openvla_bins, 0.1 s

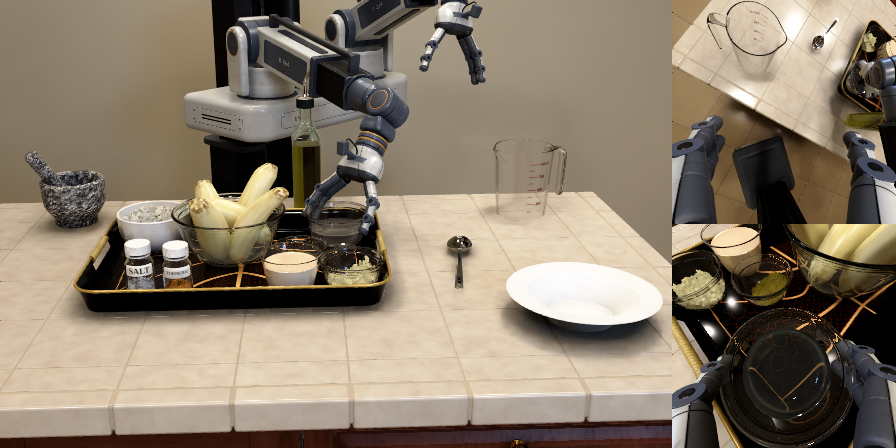R 3 -9 1582, -40 89 -22, -78 -20 59, 111, tips 0 -64 147, 12 66 147, -12 62 147. L 254 -334 1833, -5 99 -10, -86 -9 -50, 126, tips 0 75 145, 12 -74 147, -12 -74 147. Camera 576, -1 -94 -34

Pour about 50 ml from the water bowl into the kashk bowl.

128 125 127 128 128 128 195 128 128 128 128 128 128 128 128 128 128 128 128 128 128 128 255 128 128 128 128 128 128 128 128 128
